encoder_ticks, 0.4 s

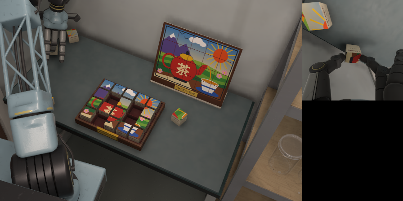R joints -32 57 -17 75 33 62 152, 755 348 80, -22 18 -96, -86 -50 10, 42, tips 0 -34 176, 30 123 159, 0 31 178, -30 122 159. Torso joints 573. Base. Camera -281 -322 1242, 60 12 -79, 27 -96 6
1687,2698,1850,2906,2423,2753,3783,42,0,-34,176,30,123,159,0,31,178,-30,122,159,573,0,0,2048

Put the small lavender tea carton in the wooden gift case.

1697,2614,1869,3008,2310,2769,3542,26,0,-31,175,30,114,166,0,26,176,-30,115,164,573,0,0,2048
